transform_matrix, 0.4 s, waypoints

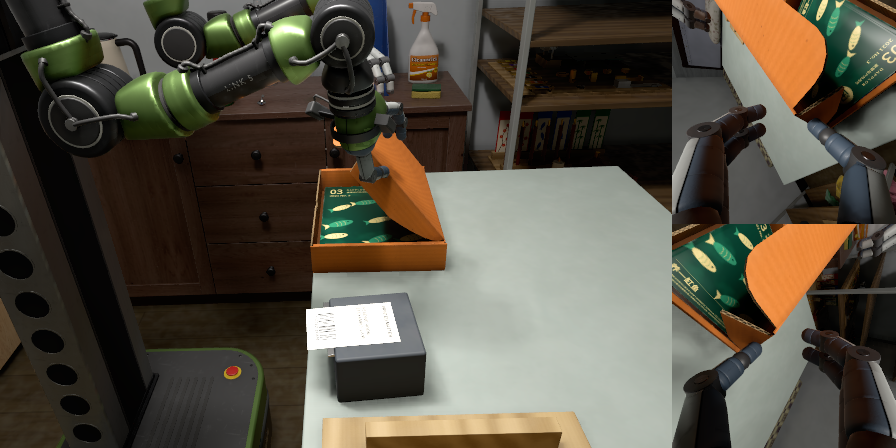R 549 -147 217, 38 67 -64, 30 57 77, 44, tips 0 -34 146, 12 27 147, -12 28 147. L 551 125 217, 38 -66 -65, -31 57 -76, 45, tips 0 35 146, 12 -28 146, -12 -27 146. Base. Camera 488 -889 526, -3 86 -51, 100 1 -4
right matrix: -0.876 0.303 0.376 0.549 0.482 0.568 0.667 -0.147 -0.012 0.765 -0.644 0.217; gripper: 0.044; thumb: 0.000 -0.034 0.146; index: 0.012 0.027 0.147; middle: -0.012 0.028 0.147
left matrix: -0.872 -0.311 0.377 0.551 -0.489 0.566 -0.664 0.125 -0.007 -0.764 -0.646 0.217; gripper: 0.045; thumb: 0.000 0.035 0.146; index: 0.012 -0.028 0.146; middle: -0.012 -0.027 0.146
base: 0.000 0.000 0.000

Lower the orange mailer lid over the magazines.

right matrix: -0.877 0.306 0.371 0.548 0.480 0.560 0.675 -0.141 -0.001 0.770 -0.638 0.215; gripper: 0.030; thumb: 0.000 -0.026 0.145
left matrix: -0.873 -0.312 0.375 0.550 -0.487 0.557 -0.672 0.120 0.001 -0.770 -0.639 0.215; gripper: 0.030; thumb: 0.000 0.024 0.145; middle: -0.012 -0.028 0.146
